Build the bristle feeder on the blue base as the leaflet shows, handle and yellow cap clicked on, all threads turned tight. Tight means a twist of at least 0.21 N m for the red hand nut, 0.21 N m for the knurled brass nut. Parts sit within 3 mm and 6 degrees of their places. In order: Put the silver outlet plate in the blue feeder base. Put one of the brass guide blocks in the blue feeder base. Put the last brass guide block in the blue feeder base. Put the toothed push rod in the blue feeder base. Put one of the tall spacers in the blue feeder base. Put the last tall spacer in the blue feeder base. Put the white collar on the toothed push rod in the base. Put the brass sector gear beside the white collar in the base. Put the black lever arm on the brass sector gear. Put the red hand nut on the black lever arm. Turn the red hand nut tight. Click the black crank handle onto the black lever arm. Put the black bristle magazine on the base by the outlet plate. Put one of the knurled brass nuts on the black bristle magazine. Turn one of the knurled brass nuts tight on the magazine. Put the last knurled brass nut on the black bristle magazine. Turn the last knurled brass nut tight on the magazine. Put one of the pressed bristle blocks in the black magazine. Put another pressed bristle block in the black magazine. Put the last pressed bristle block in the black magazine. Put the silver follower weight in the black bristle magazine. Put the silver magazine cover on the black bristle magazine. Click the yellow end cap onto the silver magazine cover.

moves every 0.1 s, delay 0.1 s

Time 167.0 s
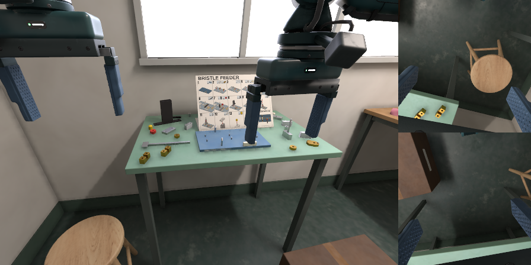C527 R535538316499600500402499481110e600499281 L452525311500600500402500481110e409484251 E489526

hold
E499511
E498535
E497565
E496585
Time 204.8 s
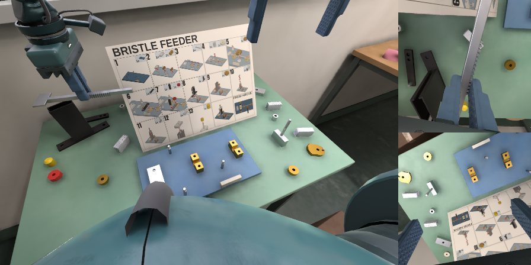C550 R533529320499600499402499479110e599489285 L430567332499600499520499402011e391505267 E488550

hold
hold
hold
hold
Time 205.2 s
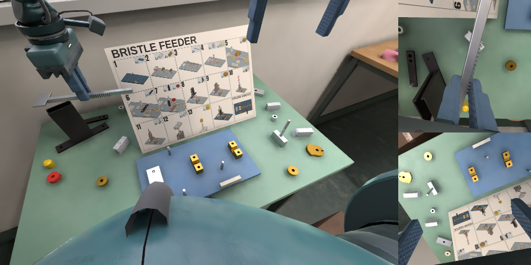C550 R533528320499600500402499479110e599489286 L430566332499600500520500402011e391505270 E488550

hold
L502500499
L509504498500499500500
L519508495
L532514492500498500500
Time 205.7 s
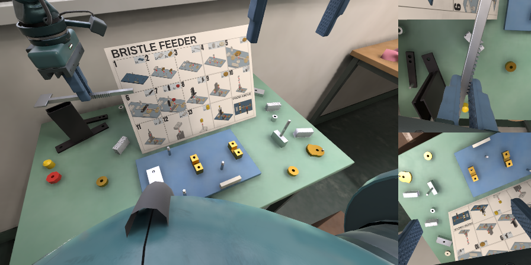C550 R533529320499600500402499479110e599489286 L432567332499600499521500402011e391505270 E488550

L541518490500497500500
L546521488500497500500
L546521488500497500500e523498518
L546520488500497499500
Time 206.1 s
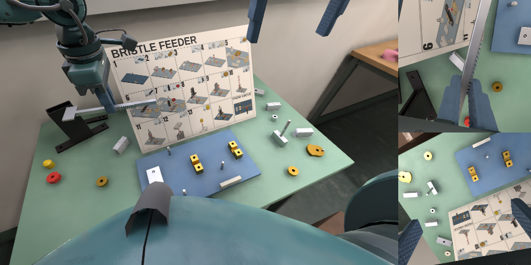C550 R533529320499600500402499479110e599489286 L447574328499600499525500403011e397505275 E488550

L546520489500497499500
L547521489500497500500
L547521489501496500500
L547521488
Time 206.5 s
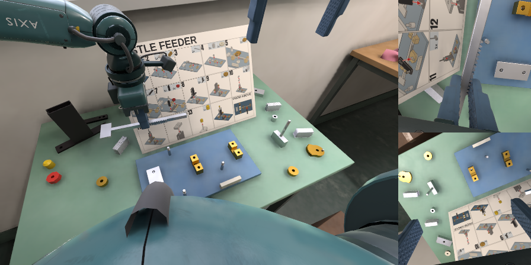C550 R533529320500600500402499479110e599489286 L469585323499600500530500404011e412506286 E488550

L546520488500497499500e537503516
L546520489500497500500e540505515
L545521489500496500500e540509514
L546521488500497500500e540510512
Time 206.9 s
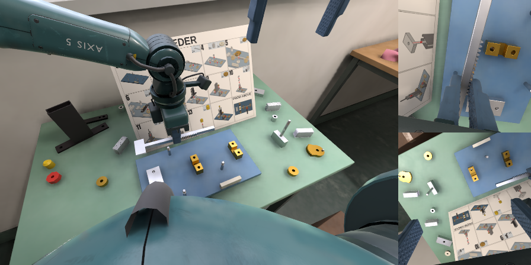C550 R533528320500600500402499479110e599489286 L486592319499600500534501406011e424508291 E488550

L543520489500497499500
L535518492
L523515494500498500500
L511508497
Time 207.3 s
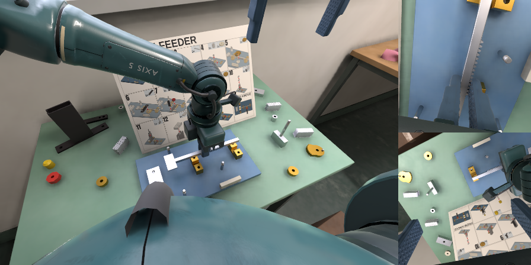C550 R533528320499600500402499479110e599489286 L503601315499600500537500407011e439513295 E488550

hold
hold
hold
hold
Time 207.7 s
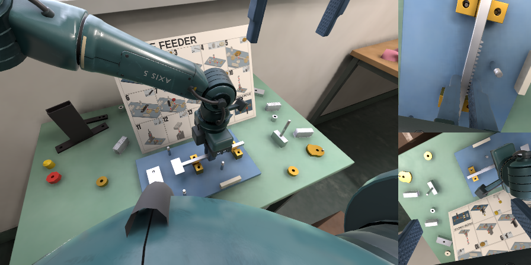C550 R533529320499600500402499479110e599489286 L506603314499600500538501408011e442514296 E488550

L499499500499499493500
L497498499497497487500
L495498499497496484500
L496498499496497484500
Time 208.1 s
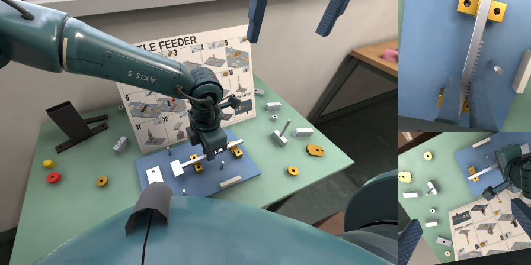C550 R533529320499600500402499479110e599489286 L505603314514599498541492409011e433516296 E488550

L498500499491499487500
L499502500487500491500
L500503501490500496500
L500503501
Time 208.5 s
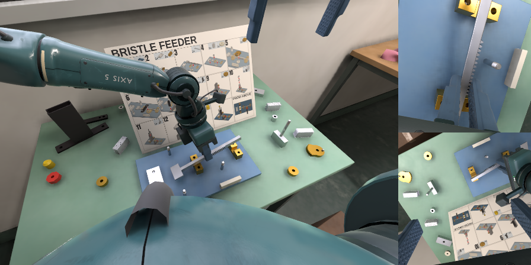C550 R533529320499600500402499479110e599489286 L504603314527595485540475412011e425523296 E488550

L501503500
L500503500
L500504501
L500504502
L500505501507500502500
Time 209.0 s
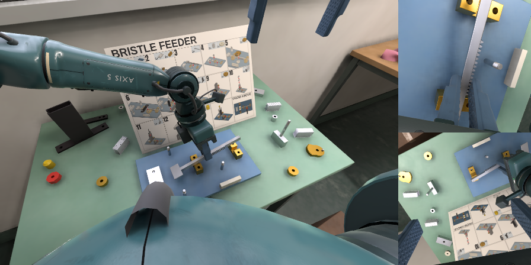C550 R533529320499600500402499479110e599489286 L504604314527595484540474412011e425525296 E488550

L500505500513500504500
L500504499516500506500
L500505499514500506500
L500504499510500504500
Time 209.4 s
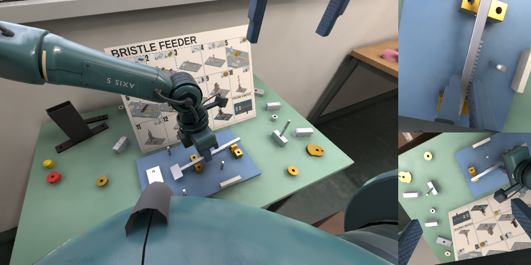C550 R533529320499600500402499479110e599489286 L504605314522598498541489409011e428519296 E488550

L500503499506500502500
L500504499
L500504500
L500504500
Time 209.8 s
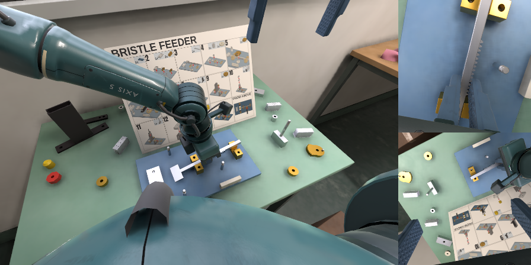C550 R533528320499600500402499479110e599489286 L504607314518598508541500409011e432515295 E488550

hold
hold
L500497500
L500492500
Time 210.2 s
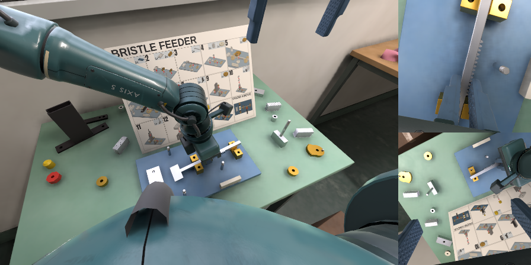C550 R533529320499600500402499479110e599489286 L504607314517598508541500409011e432515295 E488550

L500486500e498490496
L500486499
L500491500
hold
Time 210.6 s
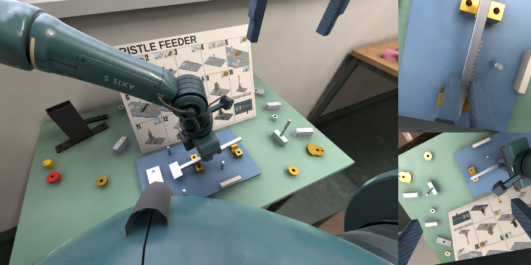C550 R533528320499600500402499479110e599489286 L504602314518598508541500409011e431512294 E488550

L500499500
hold
hold
hold
L500501500493500497500
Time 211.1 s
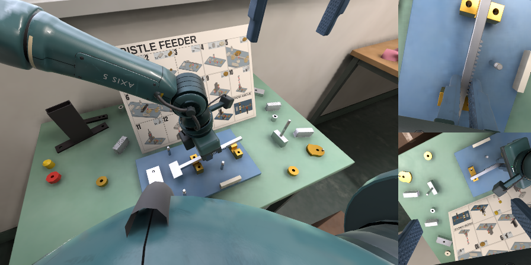C550 R533528320499600500402499479110e599489286 L504602314518598508541500409011e431511294 E488550

L500502500486500495500
L499503501483500493500
L500503501485500493500
L500503501490500496500
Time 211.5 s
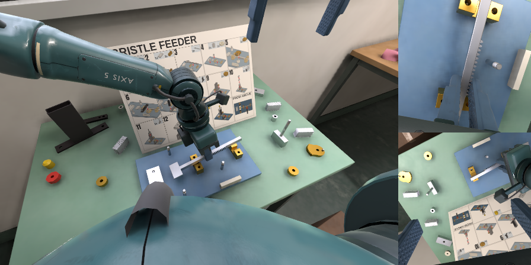C550 R533528320499600500402499479110e599489286 L504603313524597492541483410011e426520295 E488550

L500503500
L500502500
L500502501
hold
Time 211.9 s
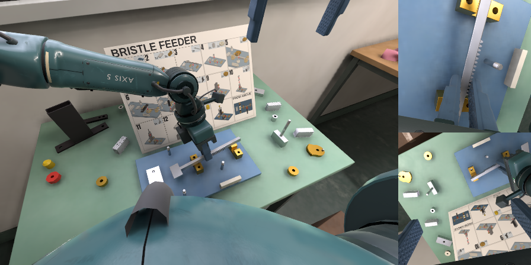C550 R533528320499600500402499479110e599489286 L504604314527595483540473412011e425525296 E488550

L500502502502500500500
L500503501507500502500
L500504500512500504500
L500503499515500506500
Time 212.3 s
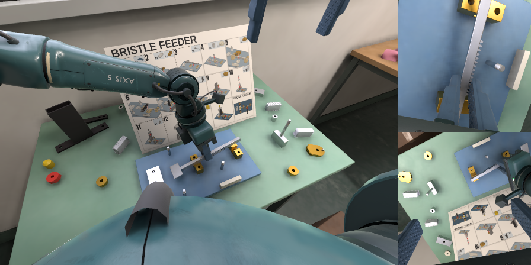C550 R533528320499600500402499479110e599489286 L504605314525596489540479411011e426521296 E488550

L500504499514500506500
L500504499510500504500
L500504499506500502500
L500504499
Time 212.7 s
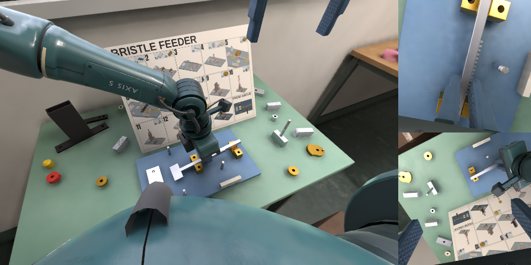C550 R533528320499600500402499479110e599489286 L504606314519598505541497409011e431515295 E488550

L500503500
hold
hold
L500497500
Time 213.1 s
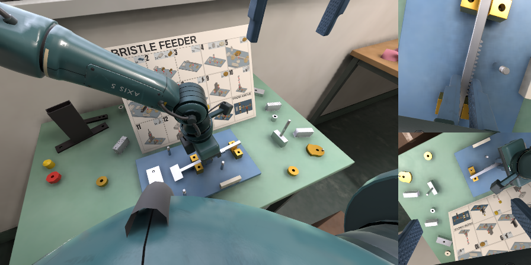C550 R533528320499600500402499479110e599489286 L504607314517598508541500409011e432514295 E488550

L500492500
L500487500
L500486499
L500491500
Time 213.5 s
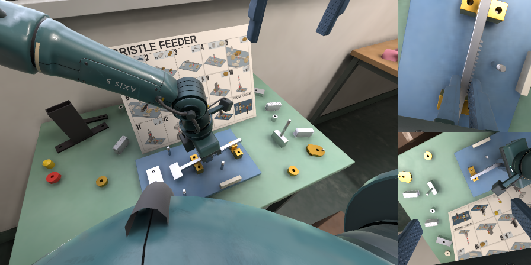C550 R533528320499600500402499479110e599489286 L504603314518598508541499409011e431513295 E488550

L500496500
hold
hold
L500500500493501498500
L500501500486501495500
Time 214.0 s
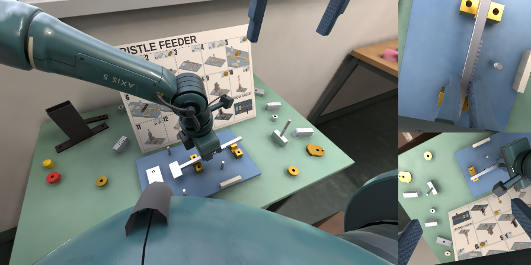C550 R533528320499600500402499479110e599489286 L504602314518598507541499409011e431512294 E488550

L500503501483500493500
L500503501485500493500
L500503501490500496500
L500503500
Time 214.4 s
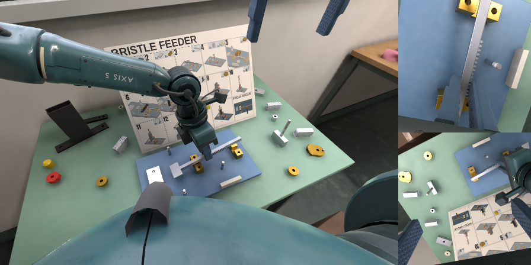C550 R533528320499600500402499479110e599489286 L504603314526596487539477411011e425523296 E488550

L501503500
L500502501
hold
L499502502502500500500
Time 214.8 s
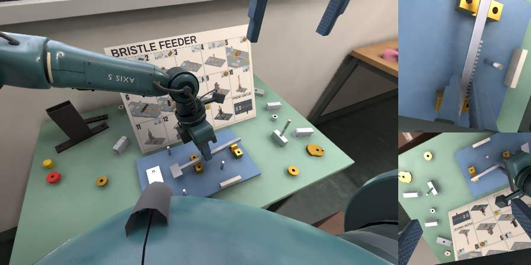C550 R533528320499600500402499479110e599489286 L504604314527595483539473412011e425525297 E488550

L500503501507500501500e504489499
L500503500512500504500
L500503500515500506500
L500504500514500506500
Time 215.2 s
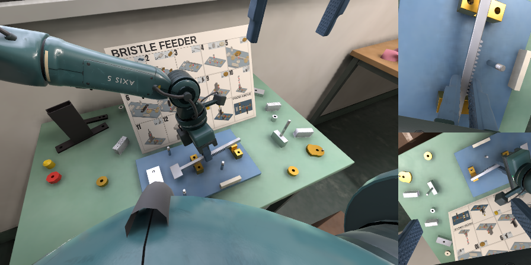C550 R533528320499600500402499479110e599489286 L504605314524597491540482410011e427521296 E488550

L500504500510500504500
L499504499506501502500
L499504499503501501500
L500503500
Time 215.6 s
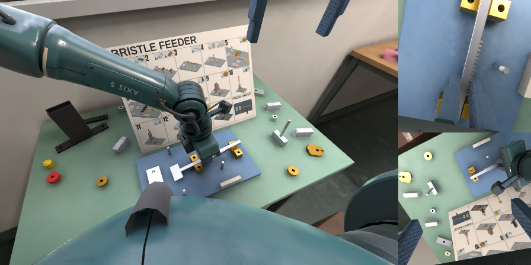C550 R533529320499600500402499479110e599489286 L504607314518598506540498409011e432514295 E488550

hold
hold
L500497500
L500491500
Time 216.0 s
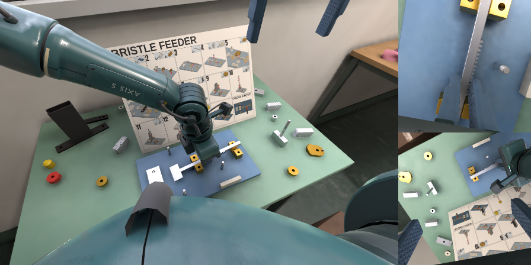C550 R533529320499600500402499479110e599489286 L504607314517598507540500408011e433514295 E488550

L500486500
L500486500
L500491500
hold
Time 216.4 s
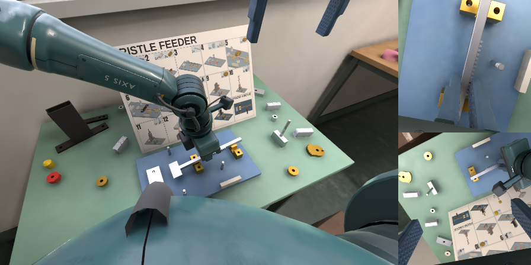C550 R533528320499600500402499479110e599489286 L504602314518598507540500408011e431512294 E488550

hold
hold
L501501499493499497500
L501502499486499494500
L500503501483499493500
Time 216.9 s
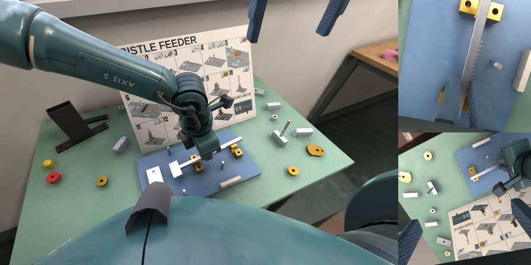C550 R533528320499600500402499479110e599489286 L504602314519598504540496409011e430513294 E488550

L500503501484500493500
L500503500490500496500
L500503500
L500502501
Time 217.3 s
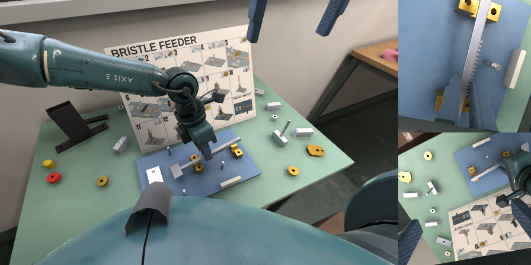C550 R533528320499600500402499479110e599489286 L504604314528595484540473412011e425524296 E488550

L499502501
L499502502
L499502502501500500500
L500503500506500502500
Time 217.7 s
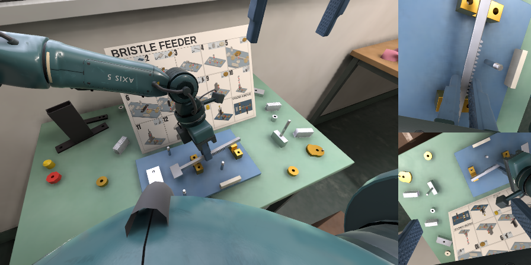C550 R533529320499600500402499479110e599489286 L504604314527595483540473412011e425525296 E488550

L500503500512500505500
L500504499515500506500e516473497
L500504499514501506500e518474496
L500504499510501504500e515482497
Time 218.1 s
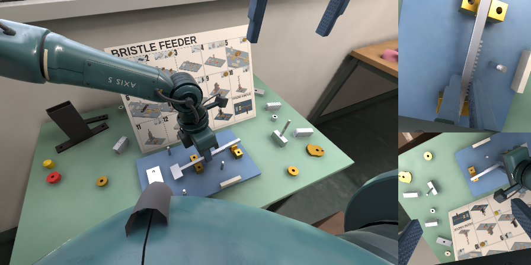C550 R533529320499600500402499479110e599489286 L504606314522597497541488410011e428518296 E488550

L500504499506500502500
L500503499
L500503500
hold
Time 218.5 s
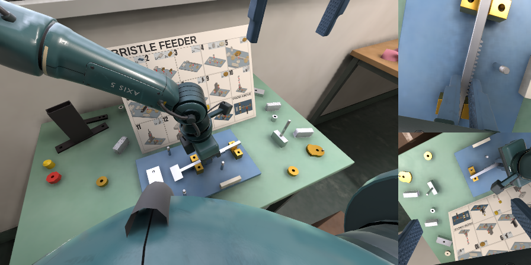C550 R533528320499600500402499479110e599489286 L504607314518598507541499409011e433513295 E488550

hold
L500497500
L500492499
L500487500
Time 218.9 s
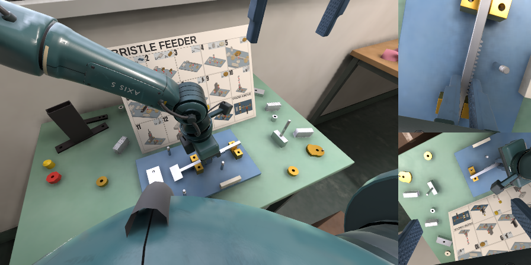C550 R533529320499600500402499479110e599489286 L504606314518598507541499409011e433513295 E488550

L500486500
L500490500
hold
hold
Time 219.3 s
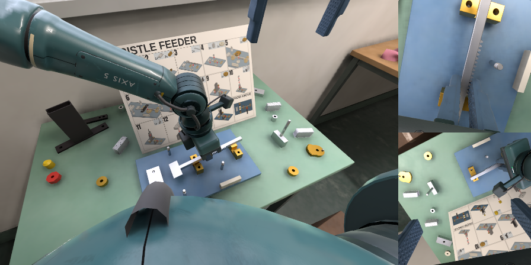C550 R533528320499600500402499479110e599489286 L504602314518598507541499409011e431511294 E488550

hold
L502501501499501505500
L504502501497501510500
L505503501496501512500
L505502501496501510500
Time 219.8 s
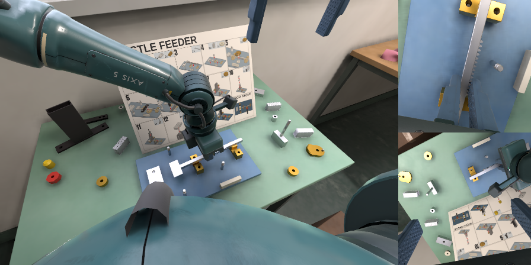C550 R533528320500600500402499479110e599489286 L505603314512599505540500408011e436511294 E488550

L503502500492501504500
L501501500487501497500
L499502500484500493500
L500503500484500493500
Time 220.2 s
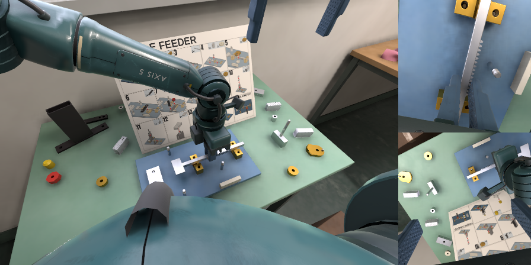C550 R533528320499600500402499479110e599489286 L506604314505600493539491408011e439517296 E488550

L501504500490500496500
L500503501
L500502501
hold
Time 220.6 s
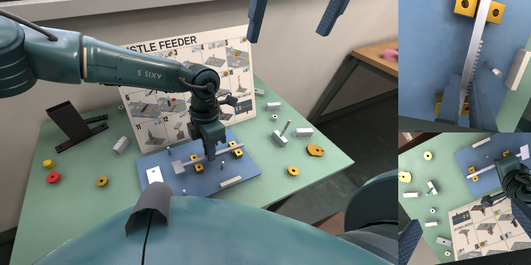C550 R533528320499600500402499479110e599489286 L506605314512597478538475411011e436524298 E488550

L499501501
L499501502501500502500
L499502501506500503500
L499503501512500505500
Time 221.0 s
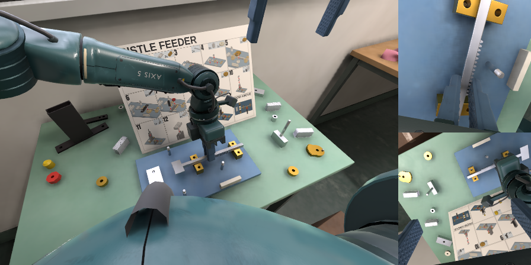C550 R533528320499600500402499479110e599489286 L506606314511597478538476411011e437524298 E488550

L499503500515500506500
L500504500514500506500
L500504500510500504500
L500504500506500503500
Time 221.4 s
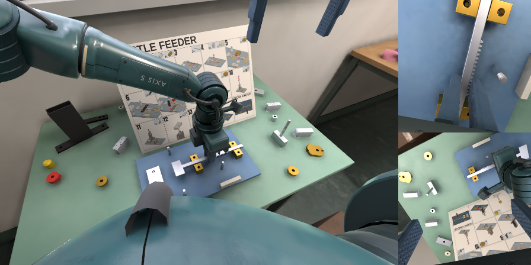C550 R533528320499600500402499479110e599489286 L506607314504600497539495408011e441517297 E488550

L500503499
L500503500
hold
hold
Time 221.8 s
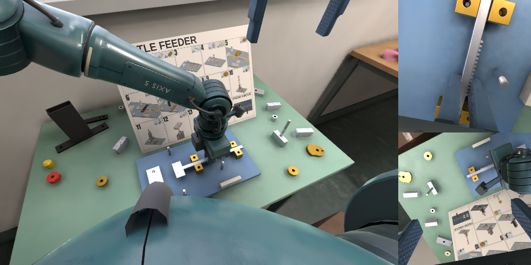C550 R533528320499600500402499479110e599489286 L506609314502600502539501408011e443516296 E488550

hold
L500502499499500501510
L500502499499500501508
hold
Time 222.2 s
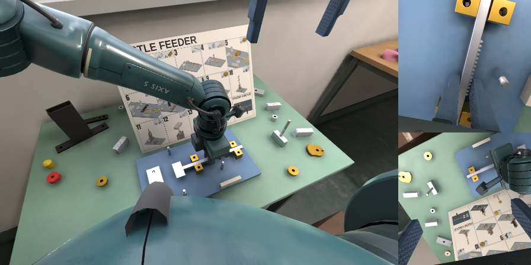C550 R533528320499600500402499479110e599489286 L506609314502600502539501408018e443516296 E488550

L500500500
L500494500e501493498
L500484500
L498474501501499500500
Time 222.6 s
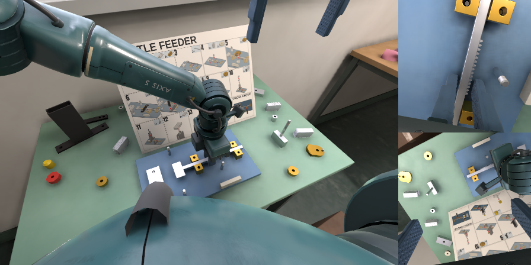C550 R533529320499600500402499479110e599489286 L506608314501600501539501408019e443515296 E488550

L495469502501498499500
L490469503501496497500
L485471505502493496500
L480476506503490495519
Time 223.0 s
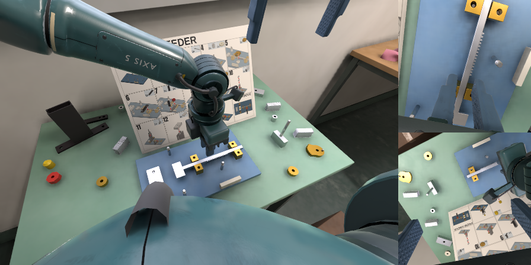C550 R533529320499600500402499479110e599489286 L503595315504600503543501410019e438508294 E488550

L475481508504489493500
L471488510504488492500
L469493510505487492500
L469495510505486492500
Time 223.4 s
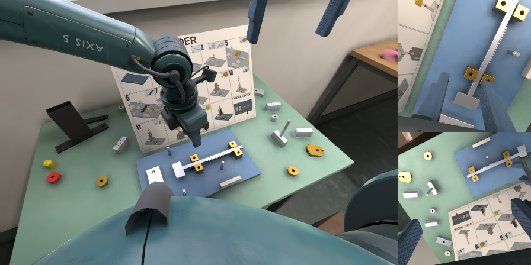C550 R533529320499600500402499479110e599489286 L493588319513599511557501418038e425502289 E488550

L468496511506486493500
L468497511507486493500e472491481
L468497511507486493500
L468496511507486494500
